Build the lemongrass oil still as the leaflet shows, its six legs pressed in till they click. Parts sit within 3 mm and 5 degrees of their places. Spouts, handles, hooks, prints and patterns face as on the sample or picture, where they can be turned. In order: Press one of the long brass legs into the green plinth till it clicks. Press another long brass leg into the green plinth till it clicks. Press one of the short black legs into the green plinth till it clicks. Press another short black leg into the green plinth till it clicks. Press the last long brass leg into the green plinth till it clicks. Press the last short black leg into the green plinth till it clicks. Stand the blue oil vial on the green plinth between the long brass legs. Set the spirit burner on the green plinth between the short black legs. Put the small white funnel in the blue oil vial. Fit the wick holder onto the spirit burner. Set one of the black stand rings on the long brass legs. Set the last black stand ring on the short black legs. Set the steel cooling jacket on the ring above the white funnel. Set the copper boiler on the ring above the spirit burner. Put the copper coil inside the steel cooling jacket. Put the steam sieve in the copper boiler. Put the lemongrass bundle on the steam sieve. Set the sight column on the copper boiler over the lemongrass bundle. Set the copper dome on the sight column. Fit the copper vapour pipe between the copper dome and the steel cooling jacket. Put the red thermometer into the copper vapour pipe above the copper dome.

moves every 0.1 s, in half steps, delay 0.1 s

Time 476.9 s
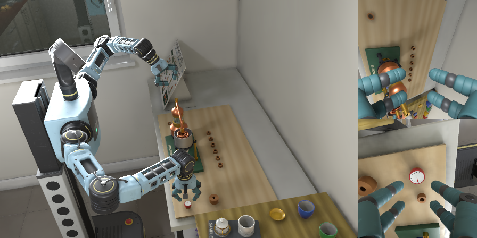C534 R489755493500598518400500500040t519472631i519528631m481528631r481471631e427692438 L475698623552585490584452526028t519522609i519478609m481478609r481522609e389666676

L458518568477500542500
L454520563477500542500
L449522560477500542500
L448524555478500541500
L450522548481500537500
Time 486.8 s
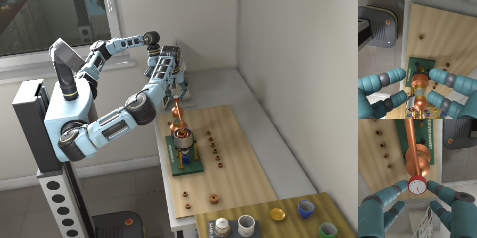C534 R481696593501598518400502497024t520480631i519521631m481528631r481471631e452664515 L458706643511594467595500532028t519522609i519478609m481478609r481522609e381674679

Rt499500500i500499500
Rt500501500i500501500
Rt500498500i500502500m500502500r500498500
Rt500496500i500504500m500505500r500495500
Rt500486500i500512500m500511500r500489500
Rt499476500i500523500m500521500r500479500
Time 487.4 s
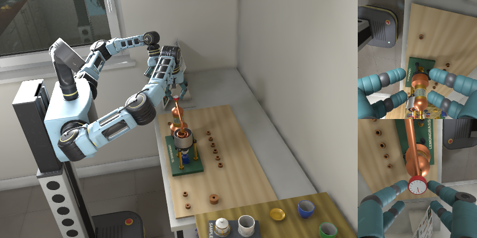C534 R481696593501598518400502497028t520478632i519523632m481530631r481470631e452664515 L458706643511594467595500532028t519522609i519478609m481478609r481522609e381674679

Rt499469500i500531500m500530500r500470500
Rt499476499i500525499m500522499r500478499
Rm500510499r500491499
hold
hold
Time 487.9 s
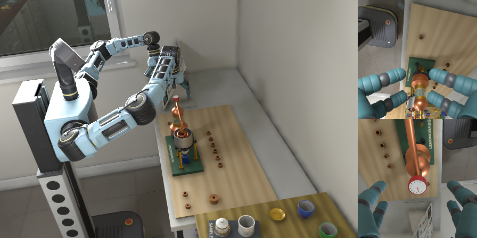C534 R481696593501598518400502497095t519443631i519555632m481559631r481441631e452664515 L458706643511594467595500532028t519522609i519478609m481478609r481522609e381674679

hold
Ri500501500
hold
R497496491
R497490479
R497486453
R499488421503500499500
R500494390504500500500
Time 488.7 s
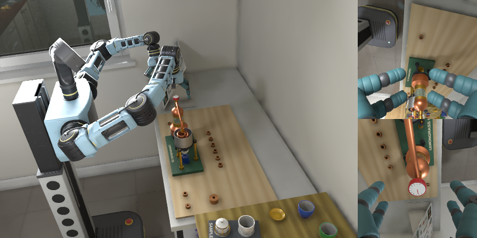C534 R481695591501598518400502497100t519442631i519558631m481558631r481442631e452664513 L458706643511594467595500532028t519522609i519478609m481478609r481522609e381674679

R500500367506500502500
R499506354508500503500
R501510348508502503500
R499514347508502503500
R499516347506502502500
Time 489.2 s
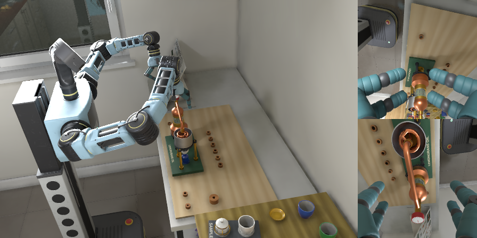C534 R481695566501597523400502498100t519442631i519558631m481558631r481442631e455667486 L458706643511594467595500532028t519522609i519478609m481478609r481522609e381674679

R499518347506500502500
R500518345506500502500
R500520345505500503500
R500522345506502502500
R499524347506502502500
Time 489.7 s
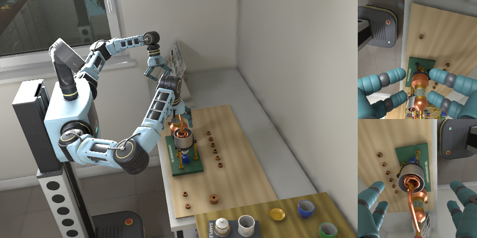C534 R482699536501596528400502499100t519442631i519558631m481558631r481442631e447675459 L458706643511594467595500532028t519522609i519478609m481478609r481522609e380674679

R499524347506502502500
R498522351506502502500
R500522360
R499520380504500500500
R498518408
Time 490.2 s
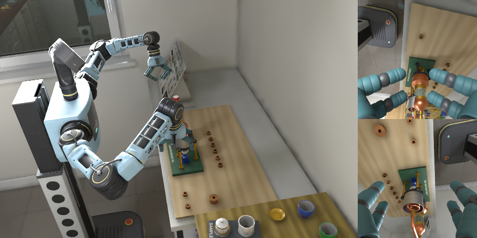C534 R482703507501594533400501500100t519442631i519558631m481558631r481442631e430681441 L458706643511594467595500532028t519522609i519478609m481478609r481522609e381674679

R499512440502500501500
R498506466
hold
hold
hold
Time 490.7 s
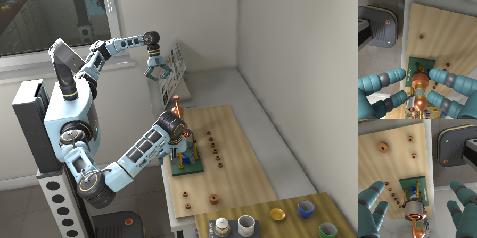C534 R482706495500594534400500500100t519442631i519558631m481558631r481442631e423683436 L458706643511594467595500532028t519522609i519478609m481478609r481522609e381674679

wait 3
R498498503
hold
R498498503
hold
hold
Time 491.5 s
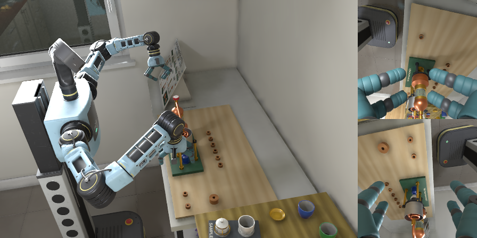C534 R482706495500594534400500500100t519442631i519558631m481558631r481442631e423683436 L458706643511594467595500532028t519522609i519478609m481478609r481522609e381674679

hold
hold
hold
hold
hold
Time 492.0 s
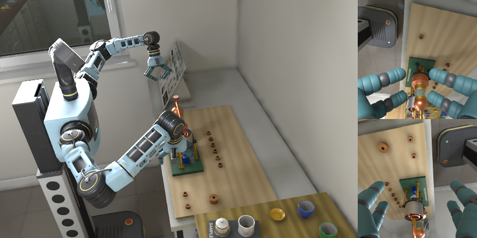C534 R482706495500594534400500500100t519442631i519558631m481558631r481442631e423683436 L458706643511594467595500532028t519522609i519478609m481478609r481522609e381674679

hold
hold
hold
hold
hold
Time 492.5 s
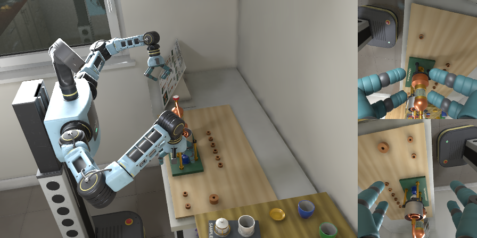C534 R482706495500594534400500500100t519442631i519558631m481558631r481442631e423683436 L458706643511594467595500532028t519522609i519478609m481478609r481522609e381674679

done
